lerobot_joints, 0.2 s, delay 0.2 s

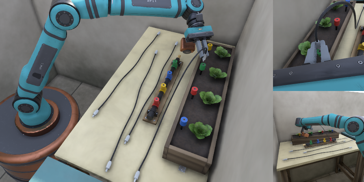R joints -22 28 69 -62 84 -85, 955 147 183, 37 -80 -48, -91 -42 0, 12. Camera 843 -642 762, -15 66 -74, 97 23 0
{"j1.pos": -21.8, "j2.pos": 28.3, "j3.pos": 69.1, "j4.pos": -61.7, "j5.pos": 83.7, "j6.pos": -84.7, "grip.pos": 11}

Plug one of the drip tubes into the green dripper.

{"j1.pos": -21.8, "j2.pos": 28.3, "j3.pos": 69.1, "j4.pos": -61.7, "j5.pos": 83.7, "j6.pos": -84.7, "grip.pos": 0}
